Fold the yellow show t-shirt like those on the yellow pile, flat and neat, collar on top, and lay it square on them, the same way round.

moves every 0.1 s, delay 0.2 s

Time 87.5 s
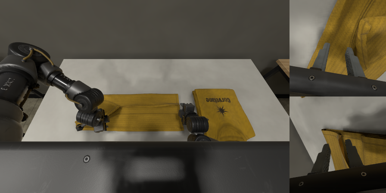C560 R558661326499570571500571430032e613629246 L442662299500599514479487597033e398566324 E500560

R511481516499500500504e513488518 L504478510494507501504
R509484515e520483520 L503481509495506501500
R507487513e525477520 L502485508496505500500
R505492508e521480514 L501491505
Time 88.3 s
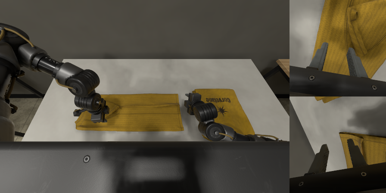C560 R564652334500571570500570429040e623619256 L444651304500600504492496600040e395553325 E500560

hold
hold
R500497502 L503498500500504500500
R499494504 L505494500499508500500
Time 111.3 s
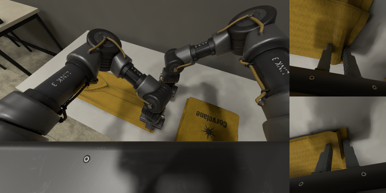C560 R529656337501600500590499457024e576548333 L508656293500600500591500458022e466560327 E500560

R500503500500500501494 L499503501500500500495
hold
hold
hold
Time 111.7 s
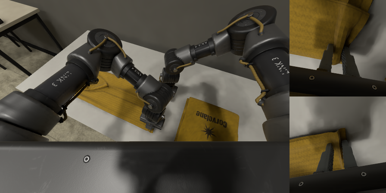C560 R529656337500600500590500457019e577548333 L508656293500600500591500458019e466560327 E500560

R500503501500500500495 L499503500500500500495
hold
hold
hold
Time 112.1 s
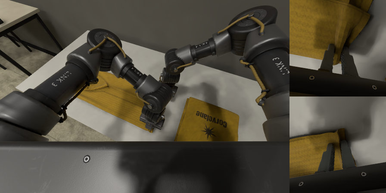C560 R529656337500600500590500457015e577548333 L508656293500600501591500458016e466560327 E500560

R500503500500500500493 L500503501499500500492
R500503501500500500493 L499503501499500500492
L499503500500500500495
hold
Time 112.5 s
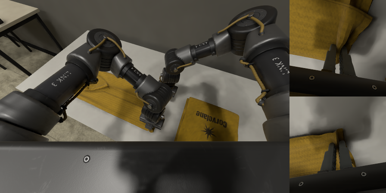C560 R529656337500600500590500457009e577548333 L507656293500600500591500458009e465560327 E500560

L500503500
hold
hold
hold
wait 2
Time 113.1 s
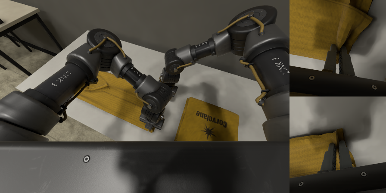C560 R529656337500600500590500457009e577548333 L507656293500600501591500458007e466560327 E500560

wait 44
R501501500 L500501500499500500500
R501499500499500499500 L501498500
R502494500499500498500 L502494499498500499500
R503489500499500497500 L503489498499500498500
R504485499 L503485497499500497500
R505483497499500497500 L504483496499500497500
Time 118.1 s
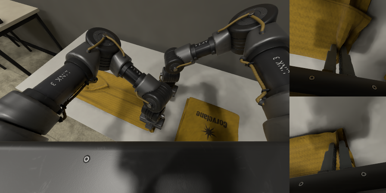C560 R530654337502600499590497457008e576546332 L508653292502600499591498458007e465558327 E500560

R506480497498500496500 L506480497498500496500
R507478497497500495500 L507478497497500495500
R508475496497500495500 L509474496497500495500
R510471495497500494500 L510471495497500494500
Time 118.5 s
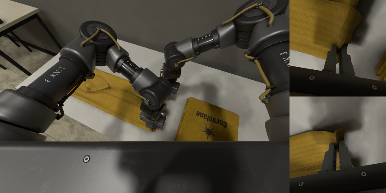C560 R533645336508600496590491458008e576540332 L510645291508600496590491458007e462553329 E500560

R512468494497500494500 L512469493497500494500
R513466493497500494500e498470495 L513467493497500494500
R513466494497500494500 L513466494497500494500
R513465494497500493500 L513465494497500494500
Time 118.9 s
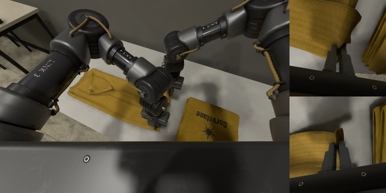C560 R537634334514599493589484458008e576529331 L515634289515599493589483458007e459546330 E500560

R513466494497500493500 L513466494497500494500
R512467494497500494500 L513467494497500494500
R511468495497500494500 L511468494497500494500e493479499
R510469495497500494500e493470490 L511469494497500494500
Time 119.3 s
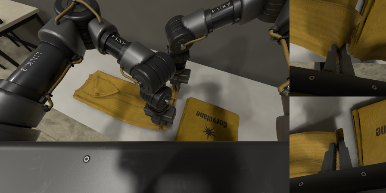C560 R542618331524597489587474459008e576518328 L520618286524596489587473459007e457538330 E500560

R510469495497500494500e490465487 L511469495497500494500
R510469495497500494500e491469487 L511469495497500494500
R510469495497500494500e495474488 L511469495497500495500
R510469495497500494500e492472486 L511469495498500495500
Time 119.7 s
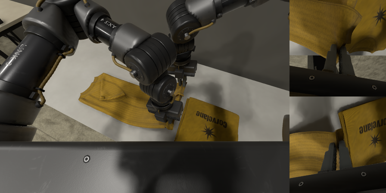C560 R546607330530594486585466460008e573506323 L524607284531594486585466460007e454531329 E500560

R510469496497500495500e489469483 L511470495497500495500
R510470495497500495500e490472483 L510470494497500494500
R508471496498500495500 L509471495497500494500
R507475496498500495500 L508474496498500495500
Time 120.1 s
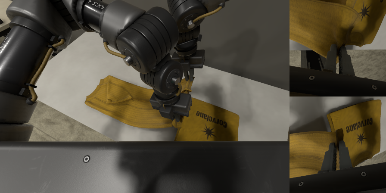C560 R550595328537591482583459461008e570495317 L528595282537591482583459462007e452525328 E500560

R506480497498500496500 L507481497498500497500
R505486498499500497500e492487491 L506486498499500497500
R503492499499500498500 L503492499
hold
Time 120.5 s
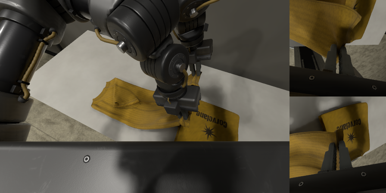C560 R552587326542589480580454462008e568489313 L531587281542589480580454463007e450521328 E500560

hold
hold
hold
hold
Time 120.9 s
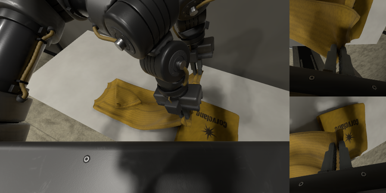C560 R553586326543588480580453463008e567488312 L531586281543588480580453463007e450521328 E500560

L500500499
hold
hold
hold
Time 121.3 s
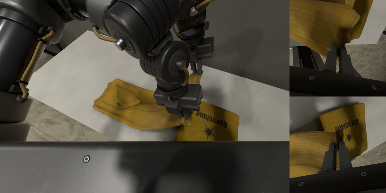C560 R553586326543588480580453463008e567488312 L531586281543588480580453463007e450521328 E500560

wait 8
R493500502501500502500 L494500502501500502500
R485501505502500504500 L486501505502500504500
R476502509503500507500 L476501508503500507500
R470502511504500509500 L469502511504500509500
